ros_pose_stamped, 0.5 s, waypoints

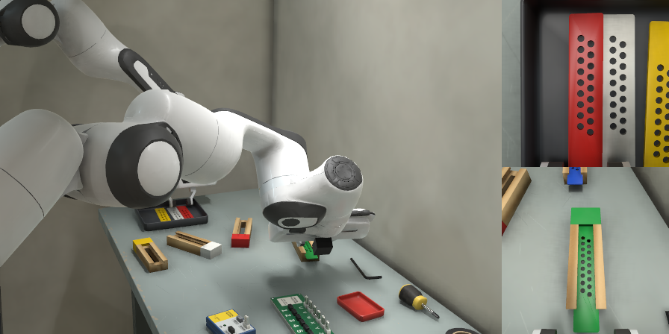R 784 61 61, 17 65 -74, 97 -25 0, 40. L 620 486 22, -1 -30 -95, -100 3 0, 30. Camera 200 -1006 596, 36 88 -30, 93 -38 1
right_pose: {position: {x: 0.7842, y: 0.0608, z: 0.0611}, orientation: {x: -0.738, y: -0.571, z: -0.284, w: 0.219}}
right_gripper: {position: 0.0397}
left_pose: {position: {x: 0.6199, y: 0.4862, z: 0.0217}, orientation: {x: 0.688, y: -0.710, z: 0.104, w: 0.109}}
left_gripper: {position: 0.0299}

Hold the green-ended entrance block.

right_pose: {position: {x: 0.7843, y: 0.0602, z: 0.0610}, orientation: {x: -0.738, y: -0.571, z: -0.284, w: 0.219}}
left_pose: {position: {x: 0.6351, y: 0.4646, z: 0.0617}, orientation: {x: 0.681, y: -0.719, z: 0.120, w: 0.071}}
left_gripper: {position: 0.0560}
